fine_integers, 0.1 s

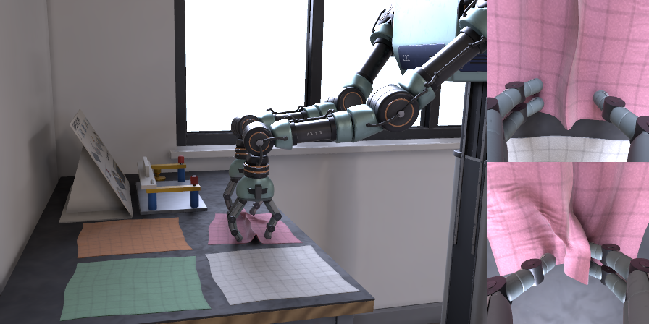R 581 -92 16, 3 10 -99, 100 -9 2, 29, tips 0 -22 142, 12 23 144, -12 25 144. L 602 100 18, 2 -7 -100, -100 4 -2, 55, tips 0 37 146, 12 -35 146, -12 -35 146. Base. Camera 874 1247 426, -21 -96 -19, -98 21 1
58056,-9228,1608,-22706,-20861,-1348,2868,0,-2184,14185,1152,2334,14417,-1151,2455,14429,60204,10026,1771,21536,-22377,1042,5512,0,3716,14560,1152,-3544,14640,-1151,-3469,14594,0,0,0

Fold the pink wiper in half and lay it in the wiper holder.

57879,-9232,1411,-22669,-20817,-1279,2366,0,-2551,14363,1151,2442,14538,-1151,2313,14543,60186,10035,1547,21555,-22401,1092,5587,0,3732,14552,1151,-3582,14644,-1151,-3589,14616,-16,0,-1
